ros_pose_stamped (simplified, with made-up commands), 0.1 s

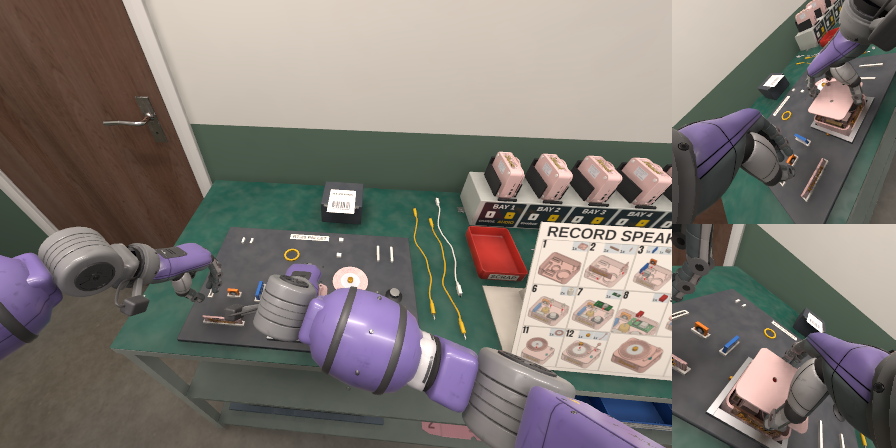R 411 104 84, 6 -1 -100, 100 1 6, 82, tips 14 0 124, 25 97 125, 6 97 125, -10 42 56. L 391 282 135, 0 0 -100, -88 48 0, 13, tips 15 -33 125, 24 -61 126, 6 -61 126, -10 -40 66. Base. Head 5 45. Camera 102 7 624, 71 6 -70, 8 -100 0
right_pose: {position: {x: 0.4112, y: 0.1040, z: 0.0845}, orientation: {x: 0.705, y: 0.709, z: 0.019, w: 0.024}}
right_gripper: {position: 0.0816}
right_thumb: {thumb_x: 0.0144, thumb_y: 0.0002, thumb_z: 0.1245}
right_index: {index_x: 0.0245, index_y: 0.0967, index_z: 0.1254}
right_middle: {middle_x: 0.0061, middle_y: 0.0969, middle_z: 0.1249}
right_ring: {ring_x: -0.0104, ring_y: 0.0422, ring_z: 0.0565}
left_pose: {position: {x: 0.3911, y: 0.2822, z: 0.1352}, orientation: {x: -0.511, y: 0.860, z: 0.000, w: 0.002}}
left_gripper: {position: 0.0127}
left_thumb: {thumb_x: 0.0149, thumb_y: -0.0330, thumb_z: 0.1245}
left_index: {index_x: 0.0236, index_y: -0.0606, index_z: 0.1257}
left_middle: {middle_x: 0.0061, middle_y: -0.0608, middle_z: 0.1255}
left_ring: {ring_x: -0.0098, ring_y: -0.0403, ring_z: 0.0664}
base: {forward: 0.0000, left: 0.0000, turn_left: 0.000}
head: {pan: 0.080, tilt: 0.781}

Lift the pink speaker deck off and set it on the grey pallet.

right_pose: {position: {x: 0.4116, y: 0.1039, z: 0.0956}, orientation: {x: 0.705, y: 0.708, z: 0.019, w: 0.024}}
right_gripper: {position: 0.0664}
right_thumb: {thumb_x: 0.0199, thumb_y: 0.0637, thumb_z: 0.1067}
right_index: {index_x: 0.0222, index_y: 0.0617, index_z: 0.1237}
right_middle: {middle_x: 0.0054, middle_y: 0.0635, middle_z: 0.1190}
right_ring: {ring_x: -0.0104, ring_y: 0.0422, ring_z: 0.0564}
left_pose: {position: {x: 0.3910, y: 0.2823, z: 0.1353}, orientation: {x: -0.511, y: 0.860, z: 0.000, w: 0.002}}
left_thumb: {thumb_x: 0.0155, thumb_y: -0.0325, thumb_z: 0.1250}
left_index: {index_x: 0.0237, index_y: -0.0601, index_z: 0.1258}
left_middle: {middle_x: 0.0061, middle_y: -0.0613, middle_z: 0.1255}
left_ring: {ring_x: -0.0098, ring_y: -0.0403, ring_z: 0.0668}
base: {forward: 0.0000, left: -0.0001, turn_left: 0.000}
